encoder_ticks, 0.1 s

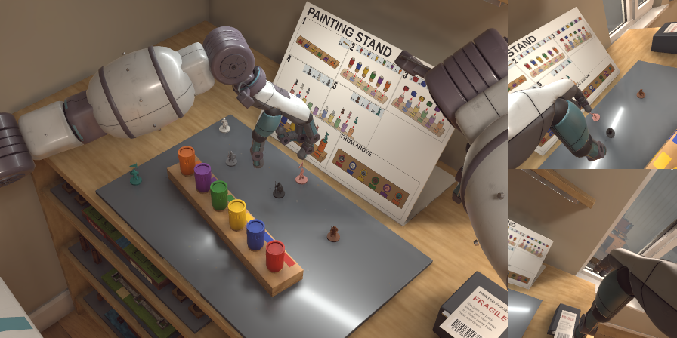R joints 105 55 -92 115 54 -74 72, 705 -207 400, 12 1 -99, 99 -10 12, 119, tips 21 -14 152, 30 130 154, 6 130 155. L joints 40 33 -26 91 48 -75 5, 725 227 91, -15 -9 -98, -92 37 10, 50, tips 22 -7 153, 22 -99 149, 9 -55 93. Torso joints 561. Camera 55 -473 997, 46 55 -70, 76 -64 0
3248,2675,1007,3361,2667,1202,2864,119,21,-14,152,30,130,154,6,130,155,2504,2420,1755,3087,2592,1193,2102,50,22,-7,153,22,-99,149,9,-55,93,561

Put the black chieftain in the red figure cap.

3248,2676,1007,3361,2667,1203,2863,119,21,-14,152,30,130,154,6,130,155,2511,2427,1756,3010,2816,1217,1772,37,23,-17,144,25,-91,135,9,-55,93,561
